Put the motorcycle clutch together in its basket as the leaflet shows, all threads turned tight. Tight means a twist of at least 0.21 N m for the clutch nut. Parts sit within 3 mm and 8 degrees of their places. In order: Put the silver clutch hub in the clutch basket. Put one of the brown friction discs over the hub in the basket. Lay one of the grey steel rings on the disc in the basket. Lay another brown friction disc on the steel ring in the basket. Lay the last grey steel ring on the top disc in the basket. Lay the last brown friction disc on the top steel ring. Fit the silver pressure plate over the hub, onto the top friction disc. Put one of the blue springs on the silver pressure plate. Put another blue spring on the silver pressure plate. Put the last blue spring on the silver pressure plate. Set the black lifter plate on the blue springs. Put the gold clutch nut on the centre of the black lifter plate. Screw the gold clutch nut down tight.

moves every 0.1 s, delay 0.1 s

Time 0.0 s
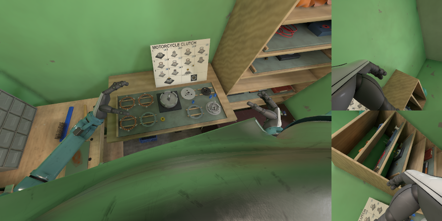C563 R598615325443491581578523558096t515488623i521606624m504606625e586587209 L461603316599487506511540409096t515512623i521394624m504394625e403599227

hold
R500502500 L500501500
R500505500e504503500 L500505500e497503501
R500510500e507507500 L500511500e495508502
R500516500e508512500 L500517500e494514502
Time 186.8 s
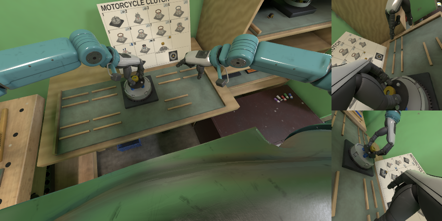C563 R525602352490595530413477543064t515493624i515600625m507544574e616557296 L468604344500600500439500421027t523474624i523431626m504434625e399545277

Lt495501500m501497501
Lm501500501
Li500501500
Lt499500500
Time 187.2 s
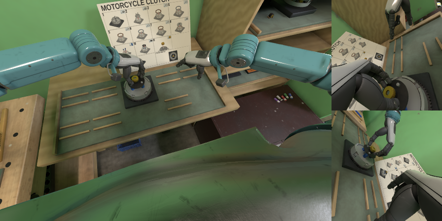C563 R525602352490595530413477543064t515493624i515600625m507544574e616557296 L468604343500600500439500421036t516478624i524427625m506427625e399545277

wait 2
L498491499
L494482497501500500500
L484482492503499500500
L473488486505497501500e475491480
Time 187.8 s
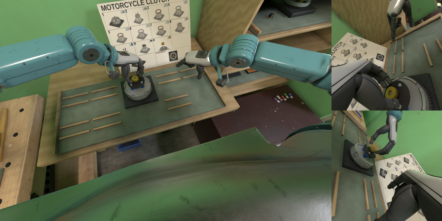C563 R525602351490595530413477543064t515493624i515600625m507544574e616557296 L467601343500600501439500421036t515479624i524428625m506427625e397544276

L463496481506496501500e468496470
L456501478507496501500e465500462
L453505476508496502500e465504456
L453505475508496502500e469504454
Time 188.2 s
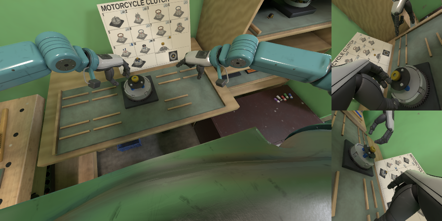C563 R525602352490595530413477543064t515493624i515600625m507544574e616557296 L452598336498600509443507418036t515479624i524428625m506427625e385542265

L454505475508496501500e472504450
L453505476507495501500e477502450
L453506476507495502500e480500448
L455505477507496502500
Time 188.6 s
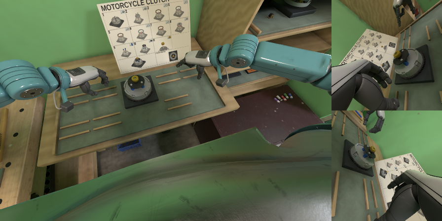C563 R525602352490595530413477543064t515493624i515600625m507544574e616557296 L435600327496598520447515416036t515479624i524428625m506427625e373544244

L462504480506497501500
L470503485505497501500
L483502492503498501500
hold
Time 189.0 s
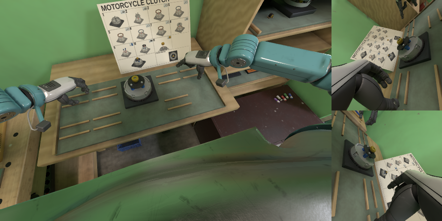C563 R525602352490595530413477543064t515493624i515600625m507544574e616557296 L418601319493595529451522415036t515479624i524428625m506428625e368543226

hold
hold
L500500500
hold
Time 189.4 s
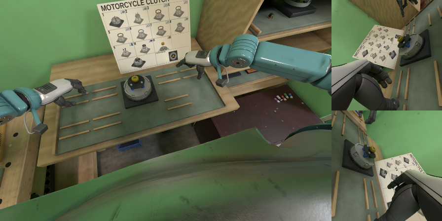C563 R525602352490595530413477543064t515493624i515600625m507544574e616557296 L415602317491595530452523415036t515479624i524428625m506428625e368543224

hold
hold
hold
hold
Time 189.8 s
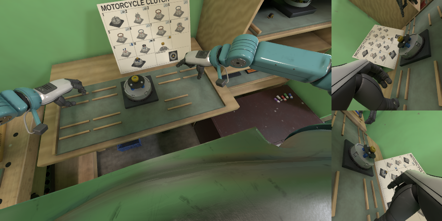C563 R525602352490595530413477543064t515493624i515600625m507544574e616557296 L415602317491595530452523415036t515479624i524428625m506428625e368543224

hold
hold
hold
hold
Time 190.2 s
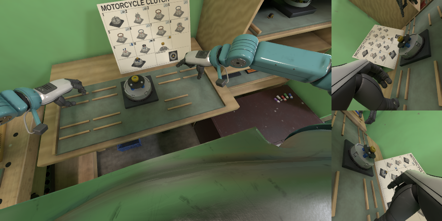C563 R525602352490595530413477543064t515493624i515600625m507544574e616557296 L415602317491595530452523415036t515479624i524428625m506428625e368543224

done
